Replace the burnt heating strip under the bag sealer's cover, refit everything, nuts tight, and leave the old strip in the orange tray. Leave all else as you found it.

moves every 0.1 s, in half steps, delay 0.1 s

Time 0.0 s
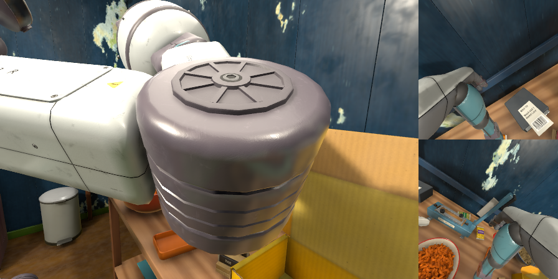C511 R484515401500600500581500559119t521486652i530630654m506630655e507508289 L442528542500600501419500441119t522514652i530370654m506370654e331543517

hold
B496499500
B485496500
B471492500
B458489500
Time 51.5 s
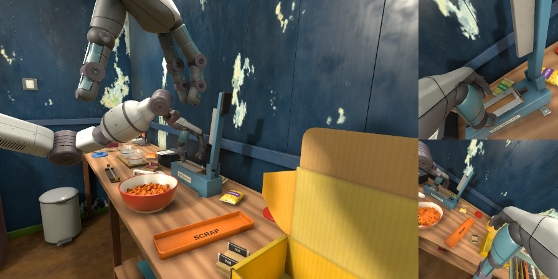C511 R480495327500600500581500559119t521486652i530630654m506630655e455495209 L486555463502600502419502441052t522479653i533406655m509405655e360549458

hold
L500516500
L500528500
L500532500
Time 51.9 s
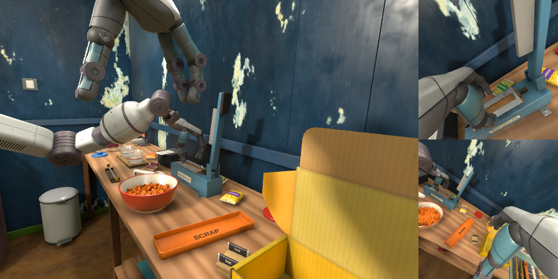C511 R480495327500600500581500559119t521486652i530630654m506630655e455495209 L486558463502600502419503441052t522479653i533406655m509405655e359551457

L500524500
L500520500
L500518500
L500512500
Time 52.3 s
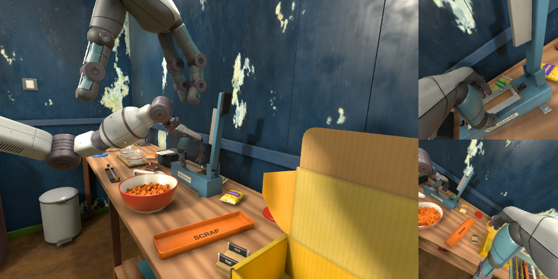C511 R480495327500600500581500559119t521486652i530630654m506630655e455495209 L486562463502600502419503441053t522479653i533406655m509405655e358553457

hold
Lm500501500
hold
Lt500497500i500502500m500502500
Lt501488498i500506499m500505499
Lt501481497i499510499m499509498
Lt501479496i499511498m499510497
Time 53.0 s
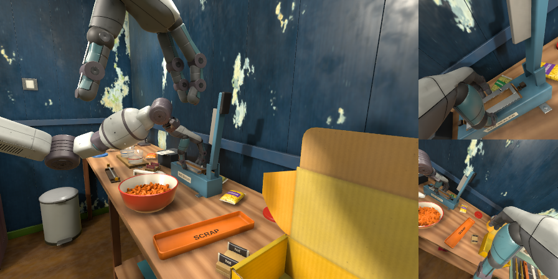C511 R480495327500600500581500559119t521486652i530630654m506630655e455495209 L486563463503600502419503441050t522476653i534406655m509406654e358553457

Lt501479496i499512498m499511497
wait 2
Lm500510498
hold
L499498498
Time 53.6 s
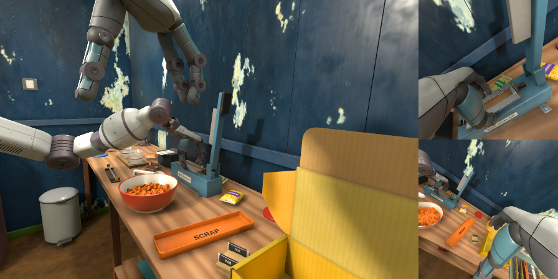C511 R480495327500600500581500559119t521486652i530630654m506630655e455495209 L486563463503600502419503441049t521476653i534407655m509407654e358553457

L498492501
L500486500
L500482500
L499480498
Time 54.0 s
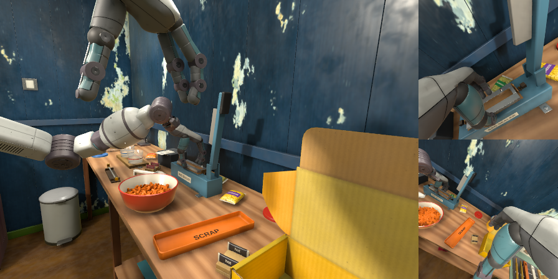C511 R480495327500600500581500559119t521486652i530630654m506630655e455495209 L486561463502600502419503441049t521476653i534407655m509407654e358552457

L500480500
L500478500
L500476500t502481496i499508499m499513497
Li500504500m499516496
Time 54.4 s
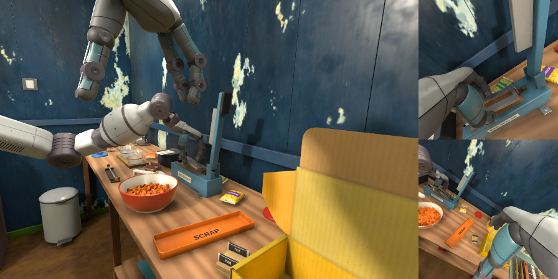C511 R480495327500600500581500559119t521486652i530630654m506630655e455495209 L486557463502600502419503441038t521470652i533418653m509406655e359550457

hold
Lt502483496i500503499m500519494
L500500500
L500498500
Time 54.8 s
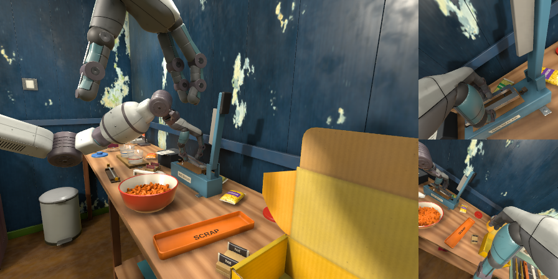C511 R480495327500600500581500559119t521486652i530630654m506630655e455495209 L486556463502600502419503441035t522469652i533420653m509405656e360550457

L496490505
L492482513
L485482530500498497500
L479486547e473492521
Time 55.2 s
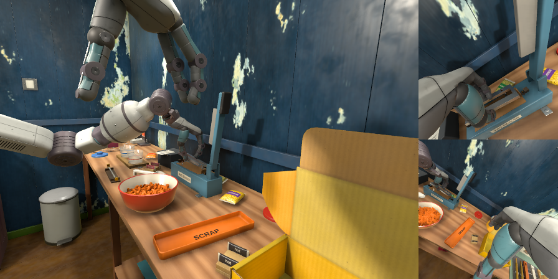C511 R480495327500600500581500559119t521486652i530630654m506630655e455495209 L485554465502600502419503441034t522469652i533422652m509405656e358549459

L470494562502496496500e462494526
L467496572503494493500t499483496e455498527
L465502579503494493500
L465500579501496494500
